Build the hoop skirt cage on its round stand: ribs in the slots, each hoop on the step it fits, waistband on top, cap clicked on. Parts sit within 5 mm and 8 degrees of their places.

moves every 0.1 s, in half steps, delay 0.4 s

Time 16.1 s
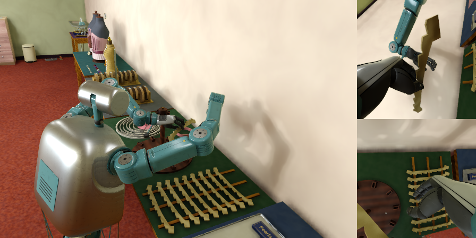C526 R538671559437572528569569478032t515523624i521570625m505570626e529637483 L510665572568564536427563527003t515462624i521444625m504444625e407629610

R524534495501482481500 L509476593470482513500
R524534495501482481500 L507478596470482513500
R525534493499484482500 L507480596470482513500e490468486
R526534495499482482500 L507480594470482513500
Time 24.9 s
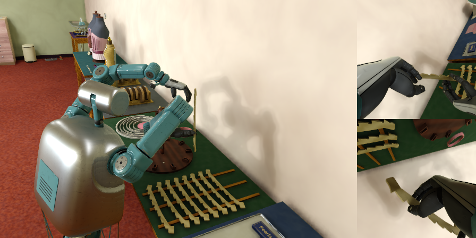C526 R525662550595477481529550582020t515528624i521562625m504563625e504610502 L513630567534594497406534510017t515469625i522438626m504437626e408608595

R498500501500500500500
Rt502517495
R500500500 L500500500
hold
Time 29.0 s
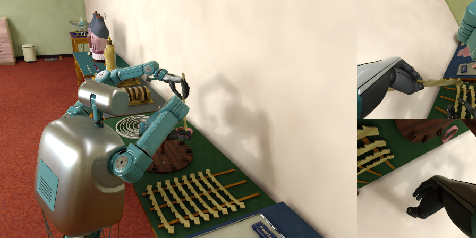C526 R521673551593501462535534587032t515523624i521570625m504570626e504615508 L508617568543584468417551521003t515463625i521445626m504444626e405620607

R529526498527516521500 L461454524491520490500
R530524497529518521500 L461492524500522494500
R530524497528518519500 L460536526512522497500
R530526497527518519500 L459568531522522496500
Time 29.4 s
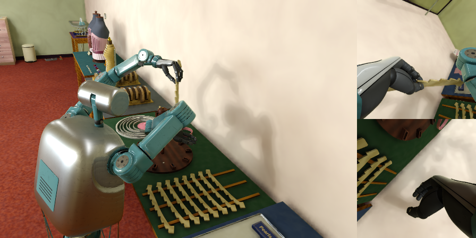C526 R527679550585523453543522588032t515523624i521570625m504570626e511620504 L499597572546573450426563524003t515463625i521445626m504444626e404621608

R528526496527518521500 L459582531527524498500e477536528
R530526495527518521500 L458584529527524500500
R530526495528518519500e533528463 L460584526527524498500
R530526495528518519500 L461586530529524498500
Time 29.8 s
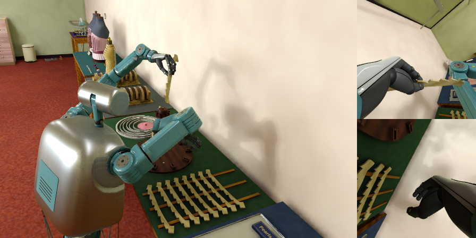C526 R533686550573545449552511585032t515523624i521570625m504570626e518624498 L491598577541573445433565537003t515463625i521445626m504444626e402628612

R532526495527518521500 L459586531529524500500
R529526493527518521500 L458584529527522500500
R529528493528518519500 L458584529527522498500e475528516
R532528495528516519500 L458584529529524498500e470526513
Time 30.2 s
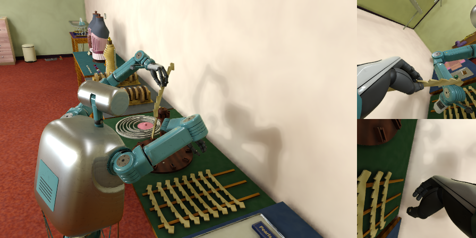C526 R538692549558566452562503578032t515523624i521570625m504570626e524630491 L481617584534582454443556560003t515463625i521445626m504444626e398636617

R532526495527516521500 L458584527529524500500e474524512
R529526493527518521500 L458584527527522500500
R529528493528518519500 L458586529527522500500
R529528493528518519500 L458584529527524498500
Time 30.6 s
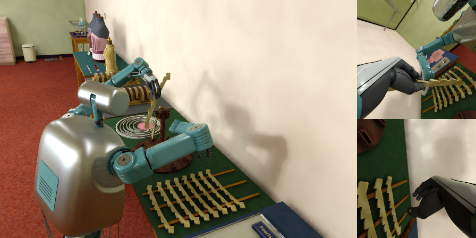C526 R544699548540582460572498569032t515523624i521570625m504570626e529635483 L472636591529590467456543579003t515463625i521445626m504444626e392643620

R531528491529518521500 L458584529527524498500
R531530493527518521500 L458584529527522498500m501502498e464524506
R529532493527518519500 L463578523525518499500e462518505
R527532492526516517500 L470568519519516501500
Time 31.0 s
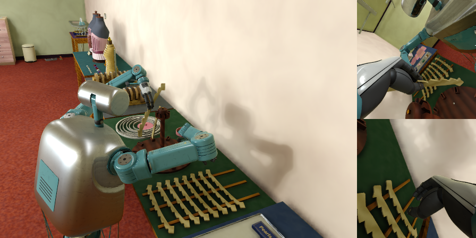C526 R550705547523594475581496559032t515523624i521570625m504570626e532641474 L463654597525595482471525592003t515463625i521445626m504444626e386650623

R521538494519512513500 L484556511511510501500
R513544496510508507500 L493546504504504501500
R506546498505504503500 L499536502
R502544499 L500528500
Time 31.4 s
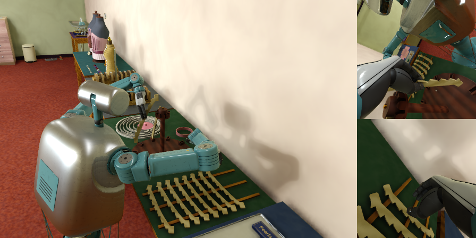C526 R556712546506600492588499547032t515523624i521570625m504570626e534647466 L455672603525597496485508599003t515463625i521445626m504445625e379655624

R500530500 L500520500
R498518501 L500512500
Lt501497499m500501500
R500502500
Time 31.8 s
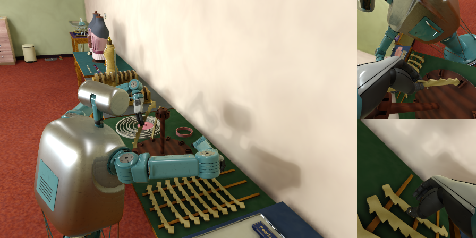C526 R558721546500600500591500542032t515523624i521570625m504570626e535652465 L453681604524597498489505599003t515463625i521445626m505445625e377659624

hold
hold
R500502500
R500506500
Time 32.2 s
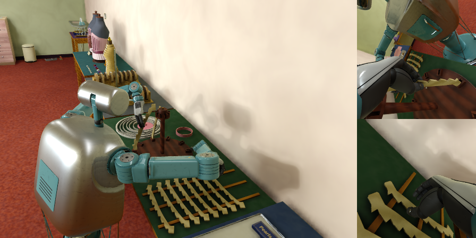C526 R558724546500600500591500542032t515523624i521570625m504570626e535653466 L453683604524597498489505599003t515463625i521445626m505444625e377660624

R500514500 L502500501497500503500
R500522500 L505502503495500504500
R500526500 L505506503495500506500
R499524498 L504508501495502506500
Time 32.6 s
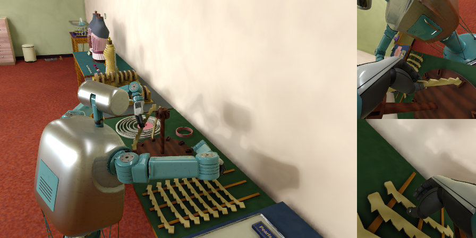C526 R558724546500600500591500542032t515523624i521570625m504570626e535653466 L453683604524597498489505599003t516463624i521445626m505444625e377659624

R501522498 L504510499
R502518499t500503500i500498500m500496500 L502512499
R501510502t500505500i500496500m500494500 L500514500
R500506500t500505500i500496500m500494500 L498516501
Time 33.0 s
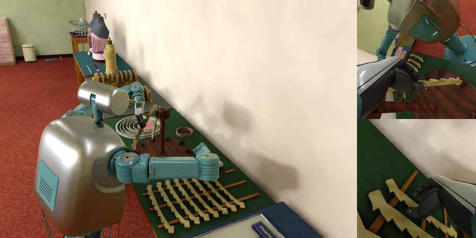C526 R558729546500600499591500542032t515523624i521570625m504570626e535656467 L454684605521598495489507599003t516463624i521445626m505444625e379660624

Rt500505500i500496500m500494499 L500518500
Rt500500499i500496500m500499499 L500520500
Ri500496500 L500514500
Ri500496500 L500508500
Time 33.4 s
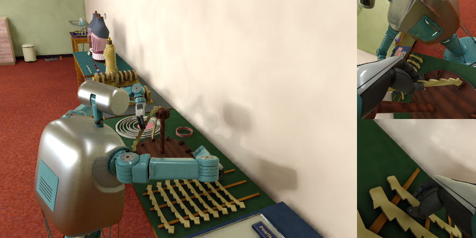C526 R558732546500600500591500542026t515526625i521568625m504566626e535657467 L454687604521598494489508599003t516463624i521445626m505444625e379661624

Rt500503500i500499500m500499500
Rt501511498i500496498m500497499
Rt502517496i500493497m500495498
Rt501517495i500491497m500494498
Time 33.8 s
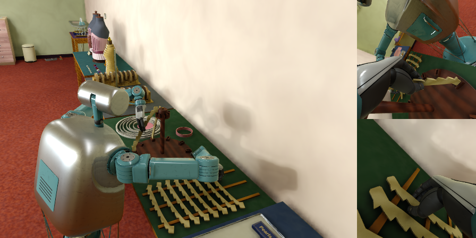C526 R558732546500600499591500542023t515526624i521564625m504565625e535657467 L454690604521598494489508599003t516463624i521445626m505444625e379663624

Ri499490497
L500500500
Rt501515496 L500498500
L500492500
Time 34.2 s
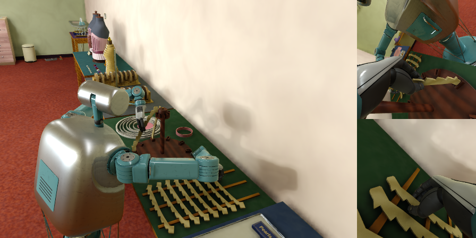C526 R558732546500600499591500542020t516529624i521563625m504564625e535657467 L454690604521598494489508599003t516463624i521445626m505445625e379663624

L500488500e498488501
L500484500
L501484502
L500490500
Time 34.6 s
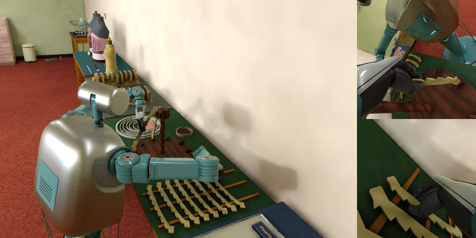C526 R558732546500600499591500542020t515529624i520563625m504564625e535657467 L454690604520598494489508599003t516463624i521445626m505444625e379663624

hold
L500498500
hold
hold
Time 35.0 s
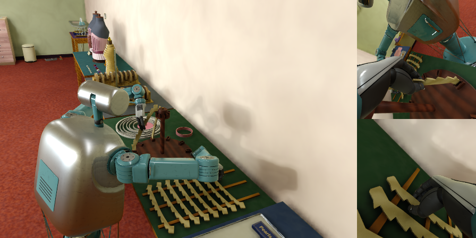C526 R558732546500600499591500542020t515529624i520563625m504564625e535657467 L454687605521598494489508599003t516463624i521445626m505444625e379661624

hold
hold
L500502500499498498500
L500504500501496498500
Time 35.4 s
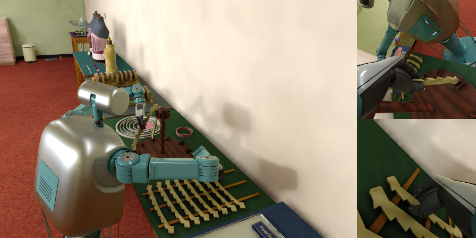C526 R558732546500600499591500542020t515529624i520563625m504564625e535657467 L454686605521598494489508599003t516463624i521445626m505444625e379660624

L500506500
L500510500501498498500
L500512500501498498500
L500514500
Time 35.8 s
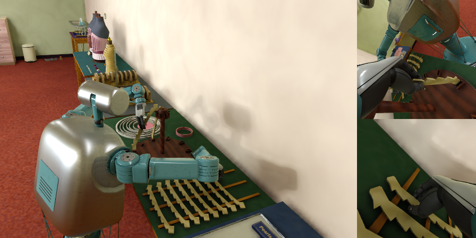C526 R558732546500600499591500542020t515529624i520563625m504564625e535657467 L454687604521598494488508599003t516463624i521445626m505444625e378661624

L499514498
L500514500
L500514500
L500516500
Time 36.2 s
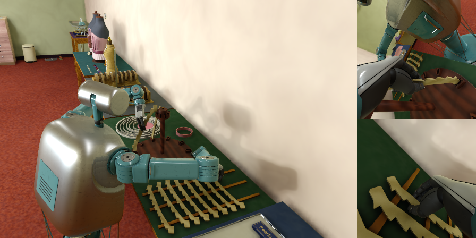C526 R558732546500600499591500542020t515529624i520563625m504564625e535657467 L454689605523597496487507599003t516463624i521445626m505444625e377662624

L500516500
L498512501
hold
L500502500
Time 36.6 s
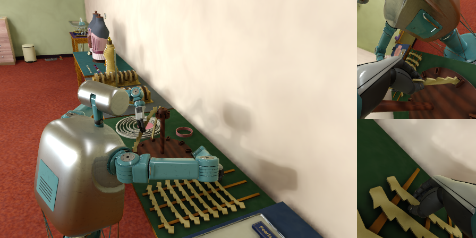C526 R558732546500600499591500542020t515529624i520563625m504564625e535657467 L454692604523597496487507599003t516463624i521445626m505444625e376664624

hold
hold
Rt500515496m500493498
hold
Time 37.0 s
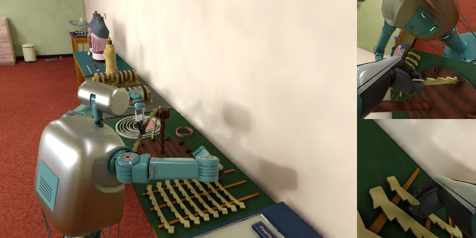C526 R558732546500600499591500542020t515529624i520563625m504564625e535657467 L454694604523597496487507599003t516463624i521445626m505444625e376664623

R500496500 L500498500t500499500i500501500m500501500
R500488500 Lt500501500i500499500m500499500
R500474500 L500496500t500501500i500498500m500498500
R498462501 L498496501t500502500i500498500m500498500
R498454501 L498492501t500503500i500497500m500497500
R494452502499502502500 L496486501t500506500i500493500m500494500
R487460504497506503500 L494470500t500504500m500495500
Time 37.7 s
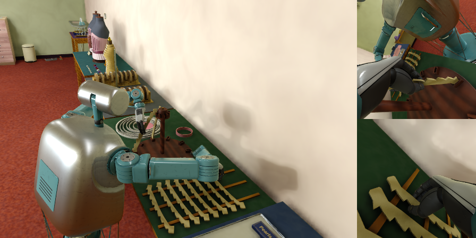C526 R558730546500600499591500542020t515528624i520563625m504563625e535656466 L454694604523597496487507599005t515464625i522444626m504443625e376664623

R477474507494510502500 L489454499
R471482507492514502500 L486446494502502499500i500499499e492472502
R467488508490516503500 L481446485505506496500
R465490508491516505500i500492498m501493497 L478460469513512494500
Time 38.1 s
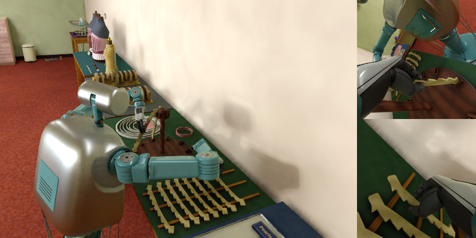C526 R557720546499600499592501540020t514528624i520563625m504564626e535652466 L454690605523597496487507599015t515469625i522438626m504438625e376663624

R465488510491516505500 L474474455521518492500
R467488510490516503500 L473484443524524491500
R465488508490516503500 L476488438526526488500
R465490508491516505500 L489494434528524488500
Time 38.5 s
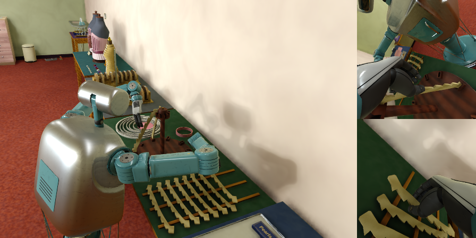C526 R550717548496600493595506530020t514528624i520563625m504564626e534650472 L450680601525597500491503600017t515469625i522437625m504437626e374658624

R467490508489516505500e488486539 L505502432528524488500e527480498
R467490508489516505500 L529512429528524488500e555480496
R465490508490516503500 L548518428528522490500e583478490
R467490510490516503500 L560522426530520489500
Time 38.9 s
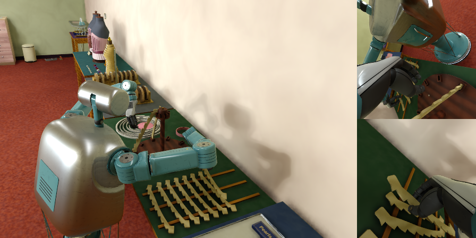C526 R542715549492599487598510518020t514529624i521563625m504564626e532648480 L446677589534593514508483598017t515469625i522437625m504437626e373655624

R467488510491516505500 L563524425530520487500
R465488508491516505500 L563524425530522487500
R467490508490514503500 L563524425530522487500
R467490508490514503500 L561524426530522487500
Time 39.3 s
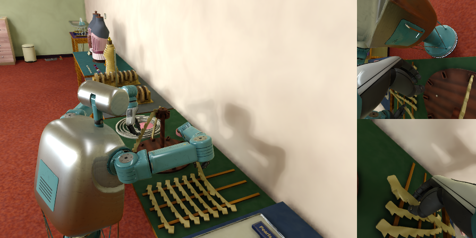C526 R535713551488597481599514505020t514529624i521563625m504564626e530646488 L455680574545585527521460589017t515469625i522437625m504437626e389650622

R465490508491516505500e481486535 L562524428530522487500e593474439
R465490508491516505500e477476536 L562526428530520487500
R467488508491516505500e475472535 L562526428531520487500
R467490508491516505500e473474535 L564524427531522487500
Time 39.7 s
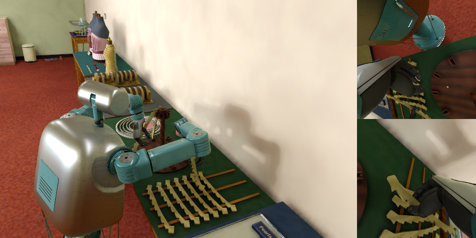C526 R527710552483596476598516493020t514529624i521563625m504564626e527645495 L469685558557573537530440574017t515469625i522437625m504437626e412646613

R467490508490516503500e471476536 L563524429530522487500
R469490507490514503500e473478529 L558524435528520488500
R473492506493512504500 L552520443524518489500
R483494505495508504500 L536514460517512493500
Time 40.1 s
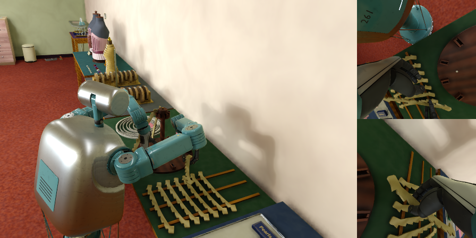C526 R520708554476593473596519480020t514529624i521563625m504564626e521640503 L483690543569558542534422552017t515469625i522437625m504437626e430641596

R490498503496506501500 L519508480509506495500
Rt502515495m500492496 L507502494
R498498501500500500500
hold
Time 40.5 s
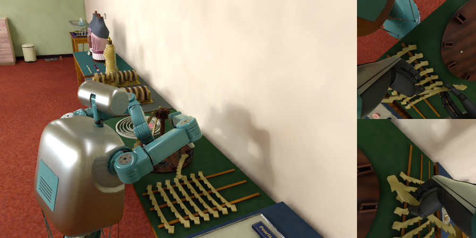C526 R514706555471591470593519470020t514529624i521563625m504564626e517637508 L494694531578545542533412534017t515469625i522437625m504437626e440641580

hold
L502504501502500501500
L507508502504500501500
L516516506510500499500e509520489
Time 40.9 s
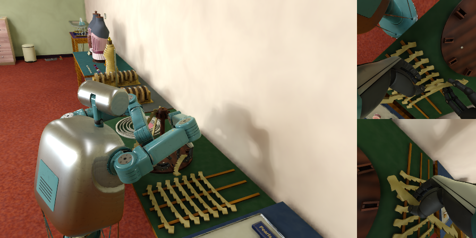C526 R513706555471591470593519469020t515528624i521563625m504563625e517637508 L495694530579544542532411532017t515469625i522437625m504437626e441641579

L526524511515498500500e514534483
L531526514513498500500e513540486
L532522516e507542496
L530518516504500499500e503544503
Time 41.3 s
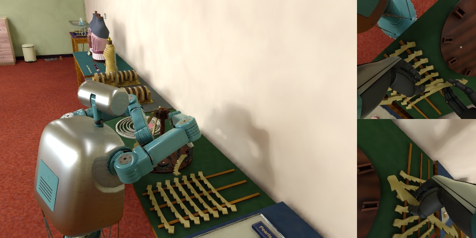C526 R513706555471591470593519469020t515528624i521563625m504563625e517637508 L497696531579542544532410528017t515469625i522437625m504437626e442642578

L528514517t500496500i500502500m500503500e501542504
L518508511500500500500t500494500i500504500m500505500e501526504
L508504506m500506500
Lt500495500i500504500m500506500
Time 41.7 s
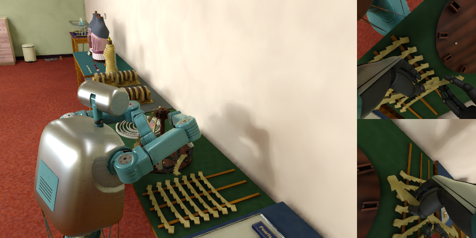C526 R513706555471591470593519469020t515528624i521563625m504563625e517637508 L504700534579539547532408523017t515469625i522437625m504437626e444651576

L502500499t500495500i500504501m500506500
Lt500495499i500504500m500506499
Lt500500499i500506500m500501499
Lt500496499i499503499m500502499
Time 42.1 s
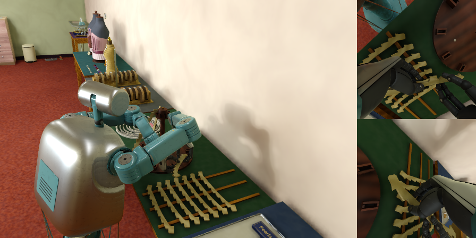C526 R513706555471591470593519469020t515528624i521563625m504563625e517638508 L506702536579539547532408523006t516463625i522441625m504443626e444655576

Lt500494499m500502499
Rt501512497i500494498m500495497 Lm500503499
Rt500504499i500498499m500498499
R500498500t500499500i500501500m500501500
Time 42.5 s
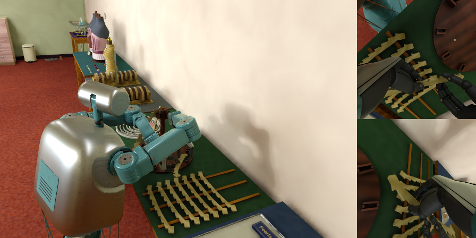C526 R513706555471591470593519469020t515528624i521563625m504563625e517638508 L506702536579539547532408523003t515464625i522445626m504445626e444655576

Rt500499500i500501500m500501500
R502496501t500499500i500502500m500502500
R503494503t500498500i500503500m500502500
R504488505t500494500i500507500m500507500
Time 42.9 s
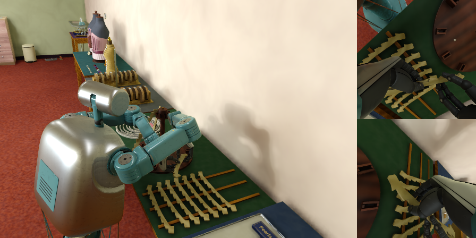C526 R513706555471591470593519469022t515527624i521563625m504564625e517637508 L506702536579539547532408523003t515462625i521444626m504445626e444655576

R509472508t500492500i500509500m500509500
R514460513t500499500i500503500m500503500
R517464509502496499500 L497498505498498501500
R518474505504492499500 L491494511494496500500
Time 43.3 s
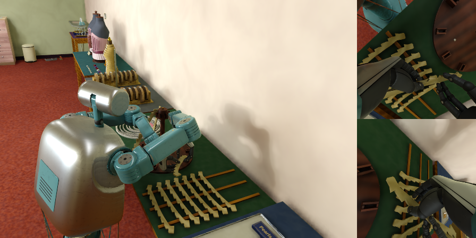C526 R514704556471591470593519469028t515524624i521567625m504567625e516637509 L506702536579539547532408523002t515462625i521444626m504445626e444655576

R520490496507490496500 L480486525487488500500
R520504490507488496500 L468478539480482497500
R519512488508488498500 L460474547474478497500e465496565
R519512488508486498500 L455472553472474498500e458490569
